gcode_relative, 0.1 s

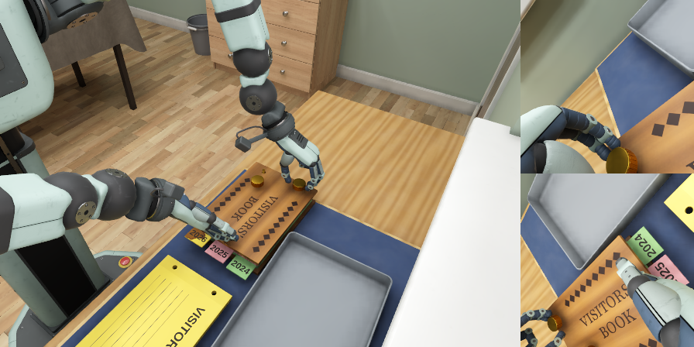R 435 179 145, 19 98 -3, 33 -9 -94, 25, tips 47 87 62, 22 121 81, 4 129 83, -15 121 82. L 492 341 72, 0 -1 -100, -98 -22 0, 32, tips 12 -17 104, 20 -62 105, 6 -62 106, -9 -34 55. Base. Camera 717 -154 595, -40 61 -68, 84 55 1

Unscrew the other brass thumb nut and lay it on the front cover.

T1 G91 G1 X0.2 Y-0.4 Z0.0 A0.0 B0.0 C0.0 S28.3
T1 M100 (middle) 0.1 0.3 1.3
T2 G91 G1 X0.2 Y-0.4 Z0.1 A0.0 B0.0 C0.0 S31.7
